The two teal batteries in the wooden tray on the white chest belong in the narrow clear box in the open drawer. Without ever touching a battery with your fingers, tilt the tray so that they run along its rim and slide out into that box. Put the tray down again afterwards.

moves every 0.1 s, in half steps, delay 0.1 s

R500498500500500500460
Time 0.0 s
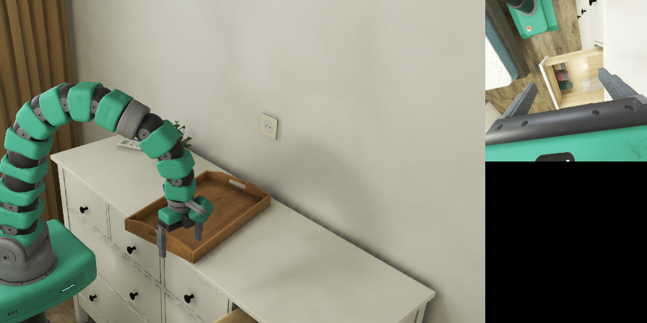C528 R470732565500600500573500568110e420633575

R498498505500500500460
R493498511499500498460
R484502529499498498460
R474506547497498499475
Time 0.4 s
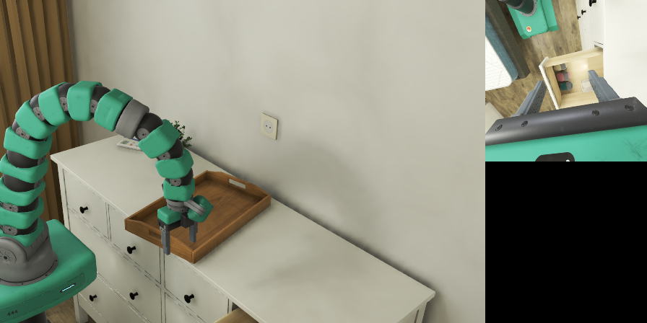C528 R469732567501600500573499568068e419633576

R462510568497498497500
R453512584497498497500
R450512593496496495500
R448516596494496496500
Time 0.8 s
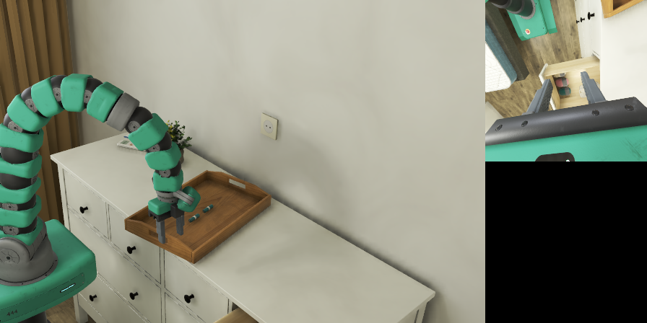C528 R461735582504600497572499569052e412633587

R446518595494496496500
R448518596496496495500
R448518596496496495500
R448518596496496495500
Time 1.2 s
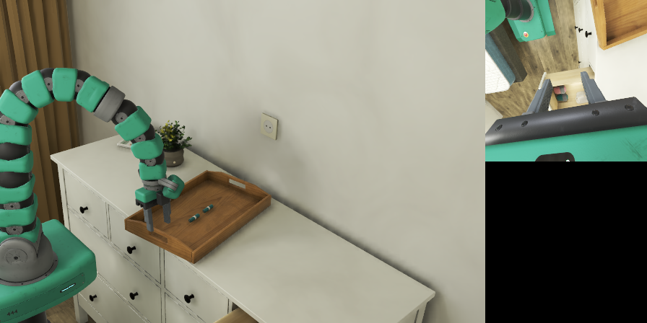C528 R449739602509599493570499571052e400634605

R448522596496496495500
R450522593494494496500
R451524597494494494500
R451526597494494494500
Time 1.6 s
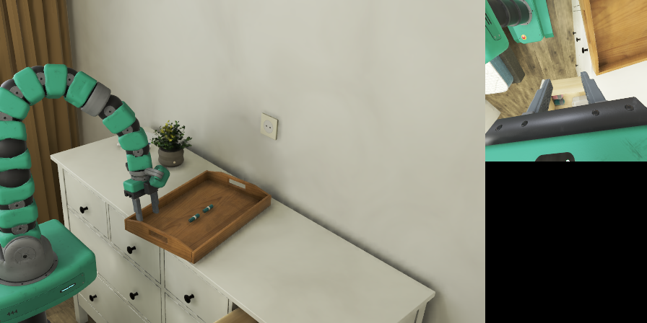C528 R438745622514598489567499574052e387639622

R451530597493494492500
R453534597492492490500
R456538593492492488500
R462544587490490489500
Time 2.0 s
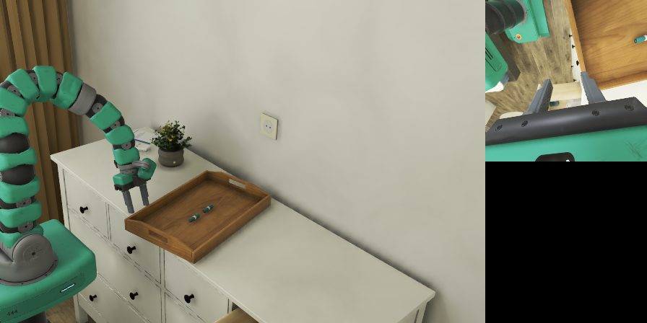C528 R428752642522596484564499577052e372647640

R473548569487490487500
R488546544489490487500
R498536520492492490500
R503522503496494493500
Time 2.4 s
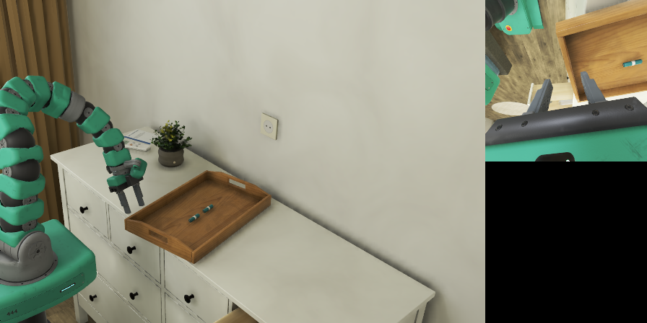C528 R423762655533592477558500581052e359661654

R502510499
hold
hold
hold
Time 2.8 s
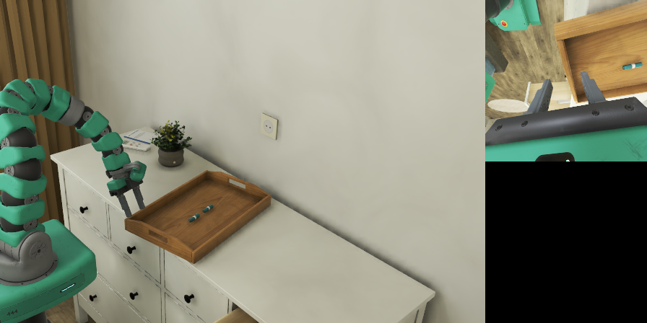C528 R424764655535591476557500583052e357665657

hold
hold
hold
R502496499
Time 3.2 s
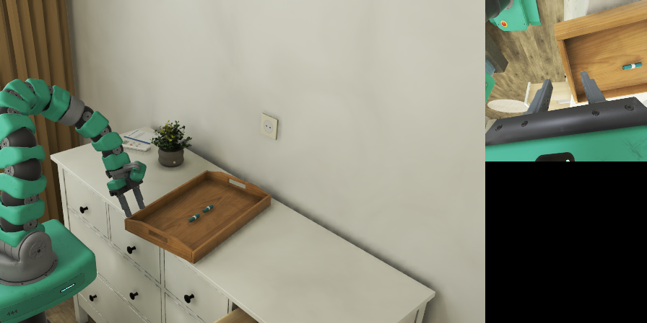C528 R424764655535591477556500583052e357665657

hold
hold
R500500500
R503506497
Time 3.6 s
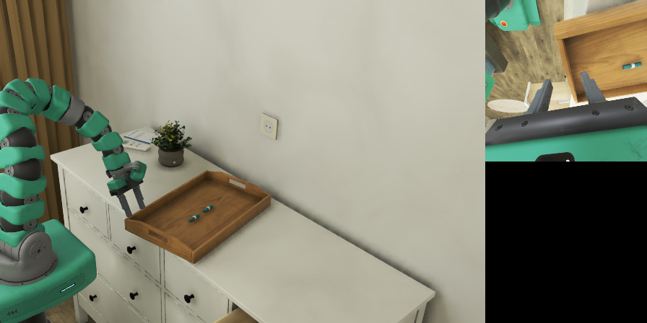C528 R424764655535591477556500583052e357665656

R508518493
R517538488
R524552483
R524554483
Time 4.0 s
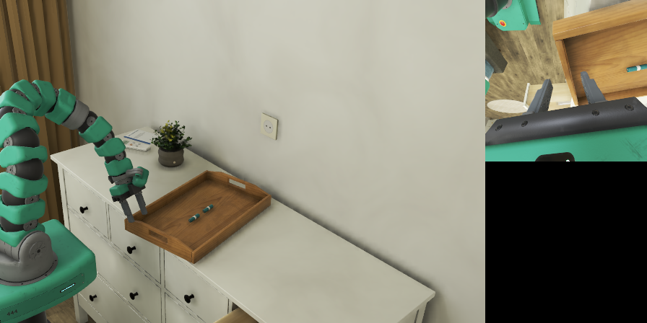C528 R426770653535591476557500582052e361667658

R521546487500500500500
R515538488
R514530491
R508520491
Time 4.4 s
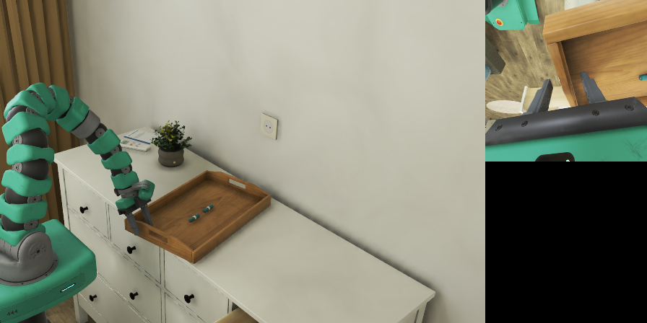C528 R431780650534591476557501582052e369674662

R507512496
hold
hold
R499498498500500500460
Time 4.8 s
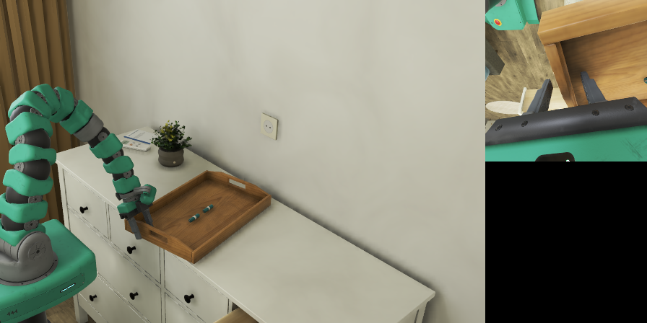C528 R432783650534591476557500582052e372676663

R500498500500500500460
R500498500500500500460
hold
hold
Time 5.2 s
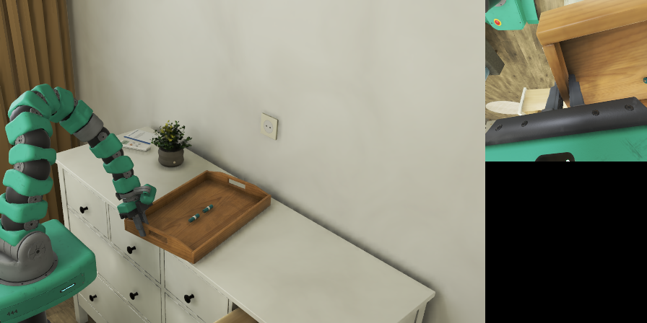C528 R432783650535591476557500582011e372676663

hold
hold
hold
R499494496
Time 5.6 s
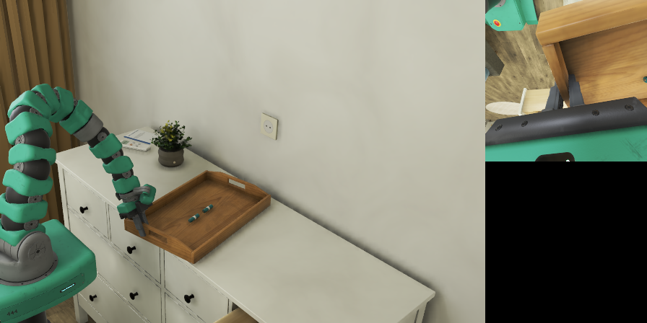C528 R432783650535591477557499582011e372676663

R500488494496498501500
R500472487493498504500
R502458482489496506500
R504440475486494509500
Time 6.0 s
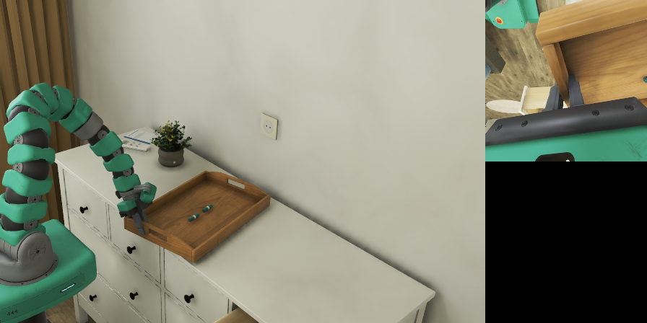C528 R432779648533591475556502583011e372674662

R506428468485494512500
R509414465481492513500
R515406463479490513500e510448473
R521404461479490512500
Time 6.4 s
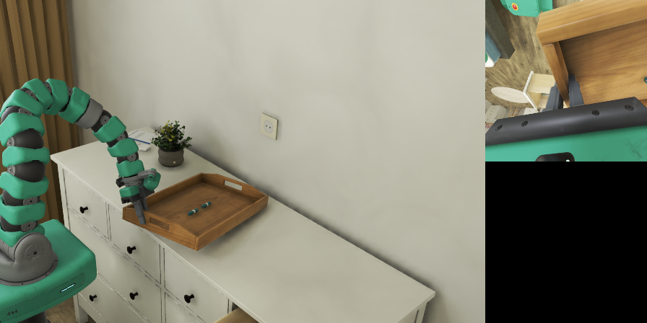C528 R434763642527590465551517584010e372665657

R522406465480490511500
R524406466480490511500
R529410469480488509500
R530414471479488507500
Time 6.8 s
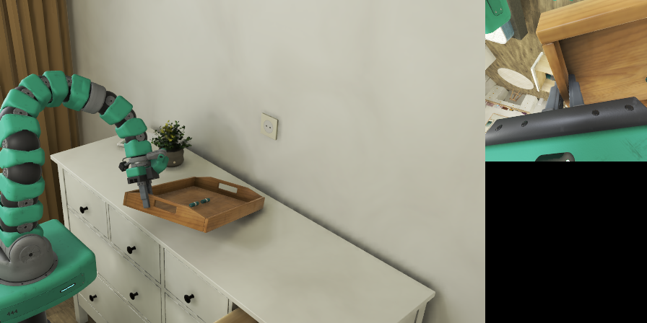C528 R439743634522586454541535584011e375655651

R531418473481488506500
R535416473480486509500
R541420473482486508500
R543422472481484506500
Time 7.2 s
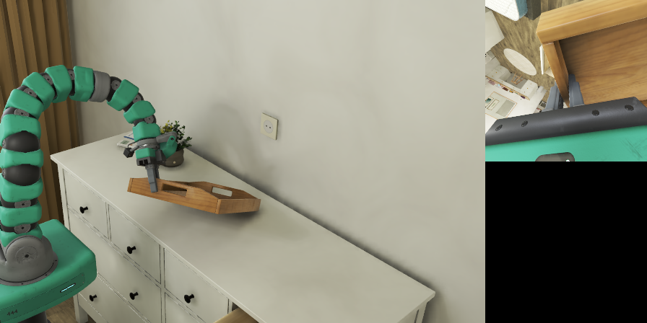C528 R446726629521579443529550581011e379649649

R548422473483484506500
R556422472484482508500
R562424470484480508500
R566424471483478506500
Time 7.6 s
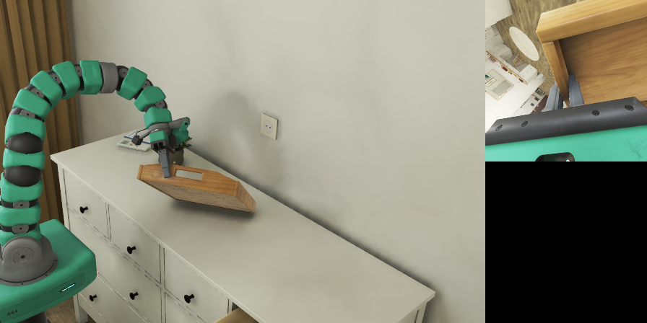C528 R457710623524572435514564576011e386644647

R566426471483478506500
R572428471485478505500
R574432468485478505500
R576434463487476506500
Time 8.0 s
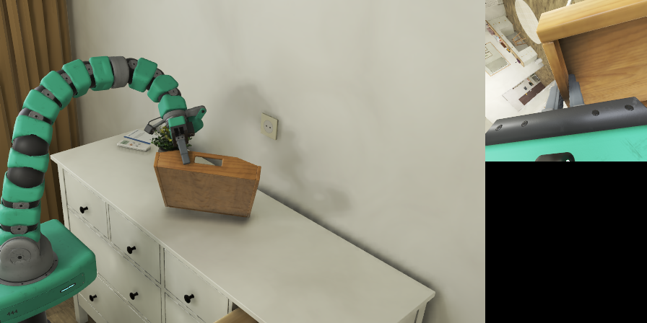C528 R471695617530565430496574567011e394641644

R577438461489476506500
R580444456492476507500
R581448451494478506500
R582452451498480507500
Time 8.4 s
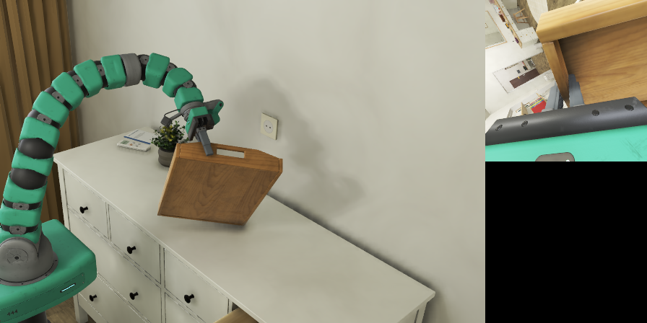C528 R488683608538559429478580555011e404638638

R586456449499480509500
R586460447499480509500
R587460447499480509500
R587464445497482510500
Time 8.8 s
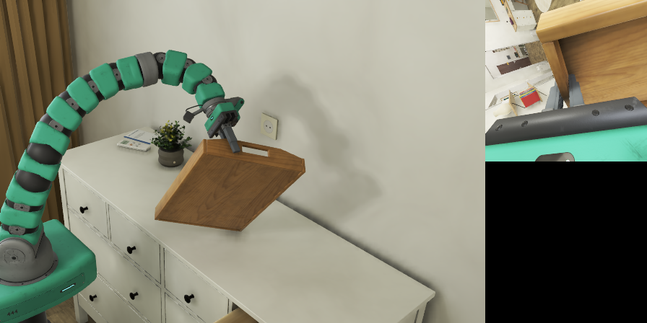C528 R506675597542560432462580547011e418635628

R585462441496482508500
R580466439494482506500
R575460434493484504500
R564462427492484507500
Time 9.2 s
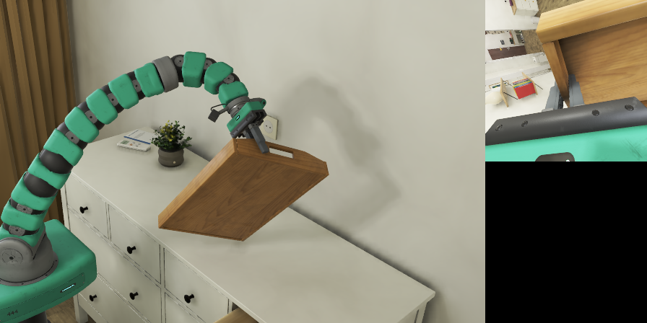C528 R524668584546559434451579537011e434637617

R560462422491486503500
R549460414489488499500
R542460412492490501500
R536462407492492503500
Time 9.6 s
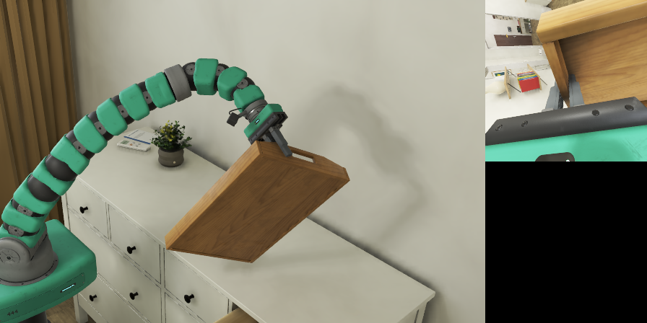C528 R537661566552552433447582523011e443640605

R538466409491492499500e531504443
R537470405490494495500
R526472404493496498500
R523474406491496499500
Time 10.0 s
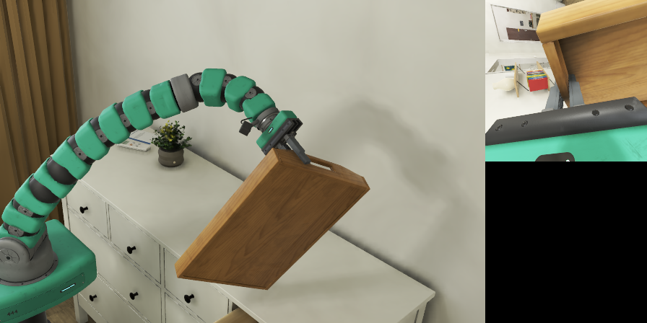C528 R545655545558544431449585512011e448641593

R518478409487496494500
R502484415492498494500
R493492424497500499500
R491496444497500499500
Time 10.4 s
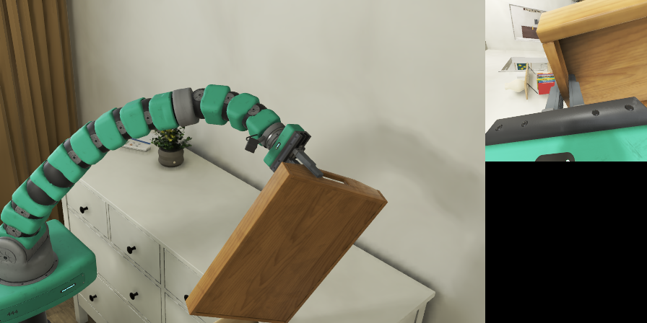C528 R549653525563532429455589501011e449642581

R491498463500500500500
R491500480503500501500
R490496491503500501500
hold
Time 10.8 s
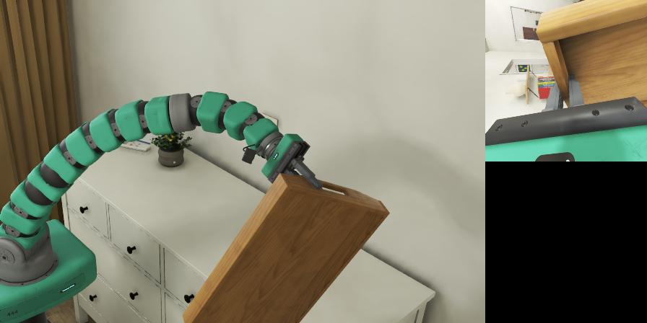C528 R548654516562533429455589502011e448641574

hold
hold
hold
R503492503
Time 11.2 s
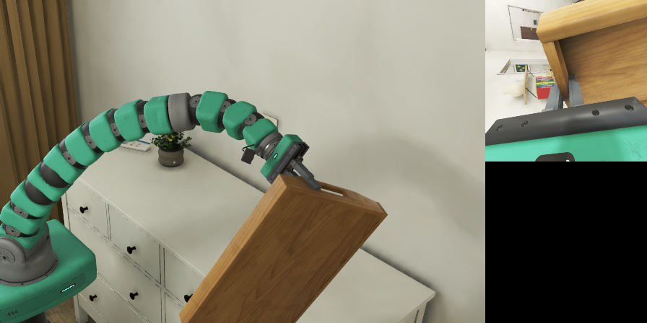C528 R548654517563533429455589501010e448641574

R491500486499500498500
R482502483501500504500
R483504487494496494500
R469518472494498489500
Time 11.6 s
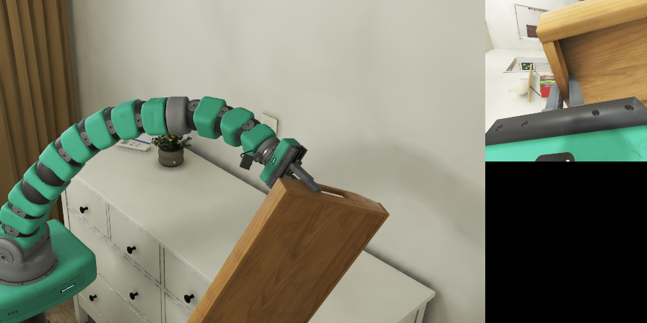C528 R547656515566526430460592497010e446641573

R455526467499502496500
R451528485496502493500
R450534502492500488500e473524545
R448540507492502488500e477536557
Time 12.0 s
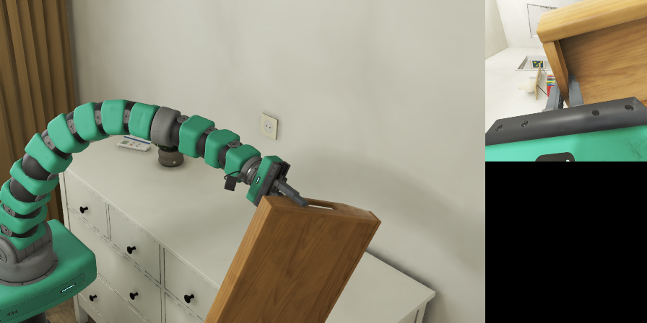C528 R539663510570516430470595491010e439642576

R450528519491504492500e480540566
R455532536490502489500e486566581
R457530542488502483500e486588589
R455528543485502486500e484594584
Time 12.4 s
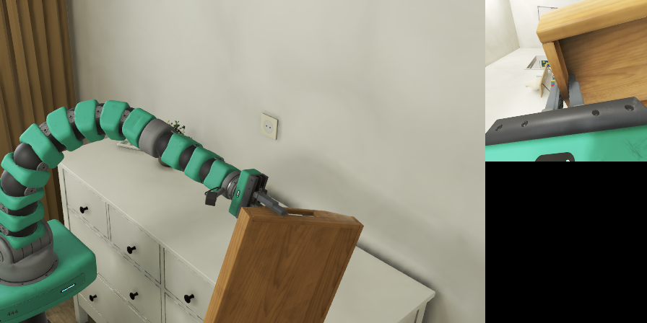C528 R529672515571506430477596486011e434653591

R458518550482502489500e480568572
R462514555483502489500e479542562
R471508563483500489500e481522555
R474506560487500492500e482506546
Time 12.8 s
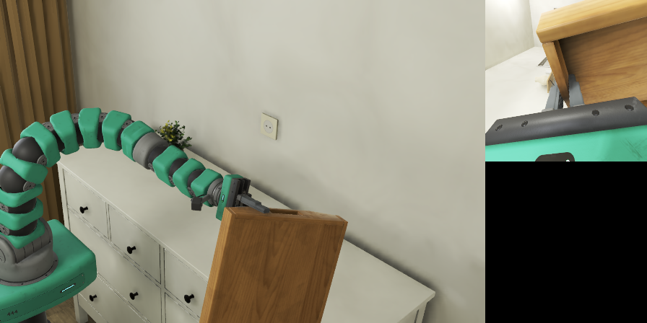C528 R521677525571491430485595473011e429669607

R474506553487502494500e482500540
R477504550489502493500e486500534
R476504548489500491500e488506532
R473502545489500491500e491504529
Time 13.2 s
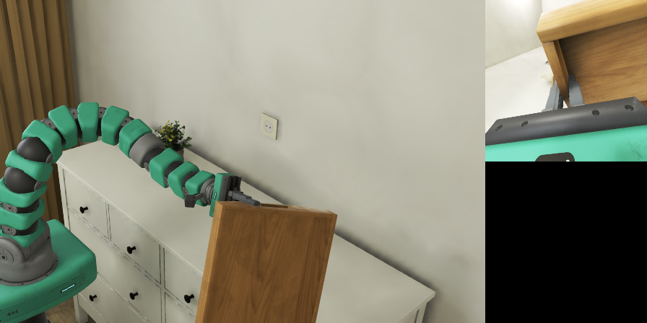C528 R516679536569483430488593466011e426670616

R474504543486500490500e494508525
R471510539486500490500e495510523
R471512539487498492500e491524529
R469510538489498491500e490530531
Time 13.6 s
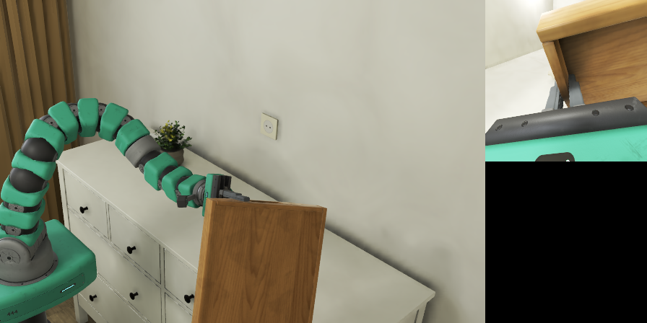C528 R511682545569474432493591458011e423671622

R466508535487500487500
R467508534484500484500
R469514532485500488500
R465514529486498490500
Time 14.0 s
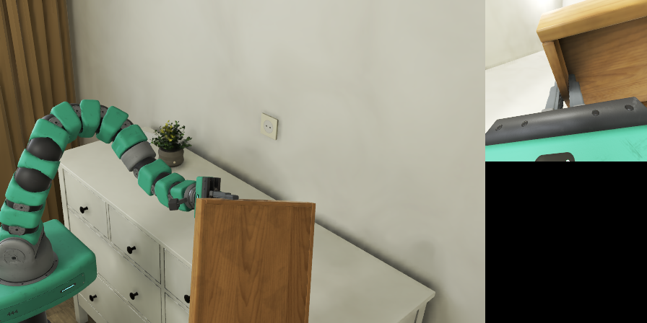C528 R504686553567465435500588453011e420677629

R465512529486498490500
R469508527487498486500
R475508519487500487500
R479506513
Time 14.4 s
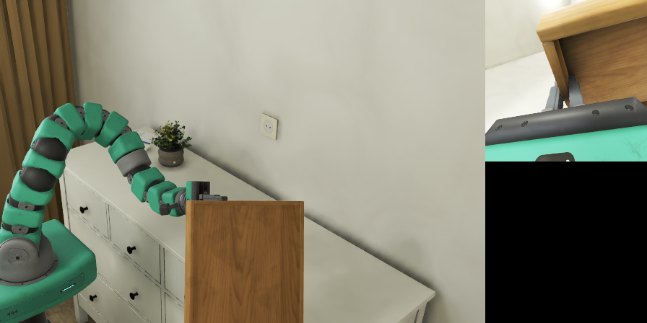C528 R497691558566458438505585448011e418684635

R486500509492500494500
R491492505
hold
hold
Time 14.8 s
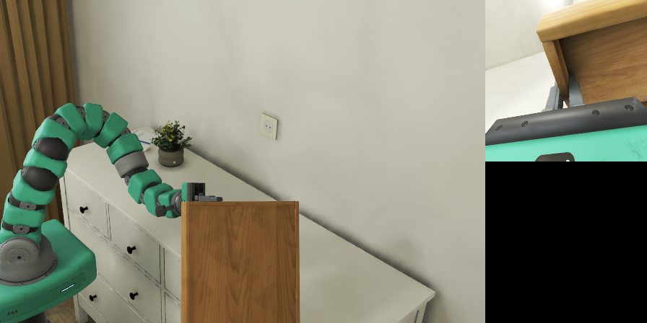C528 R495693560566458438506585448011e417687637

hold
R497488503491500492500
hold
hold
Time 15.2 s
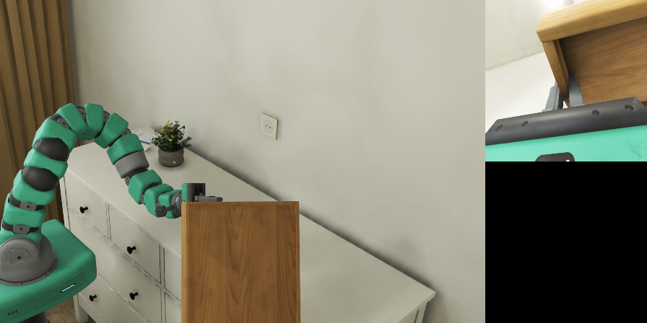C528 R495692560566457438506585447011e417687637

hold
R498490501
R500490500
R503486497492500496500
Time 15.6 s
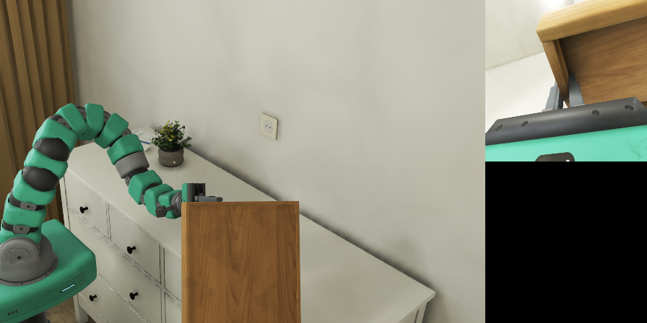C528 R495693560566457438506585447011e417687637

R506474494493502498500
R513456489495502498500
R524444483497502499500e509468476
R531426474498502501500e509454465
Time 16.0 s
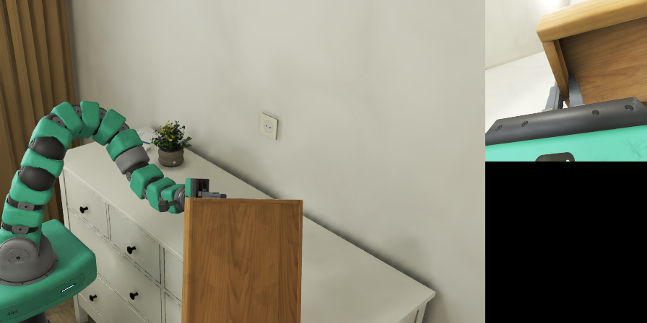C528 R498688558567462436502587450011e416683636

R539414465498502505500e510446456
R548412460500502506500e515442451
R550412455500502506500e521440444
R556420453503500508500e525438438
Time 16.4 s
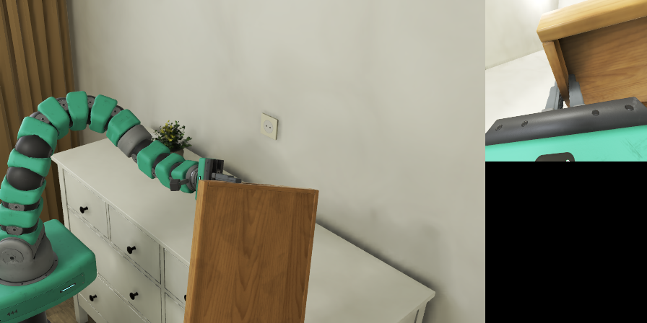C528 R507671551568473432493590457011e416666626

R557426457504500511500e526434434
R555434470506502513500e525430432
R556438489509502514500
R551442514513498514500
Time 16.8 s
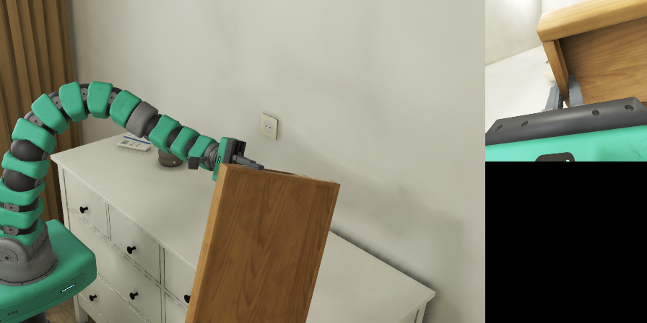C528 R520658543569489428481593468011e420647611

R543448540517496513500
R537456564518496511500
R535466572518496511500
R535476571517496511500
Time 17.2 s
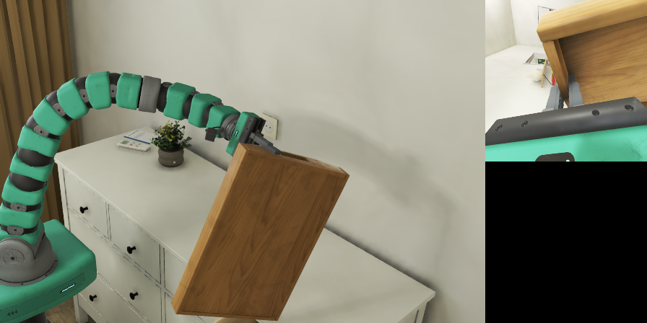C528 R528651551567515428465593487010e424632598

R530482564516498509500
R531498555514502510500
R528510545514504510500
R522526539515506514500
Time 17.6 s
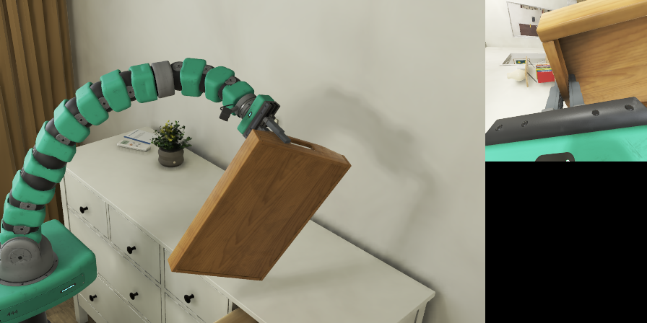C528 R534651564562537431454589506011e432632601

R511536538518508515500
R499546545519510512500
R485544554514512504500
R464544561513516500500
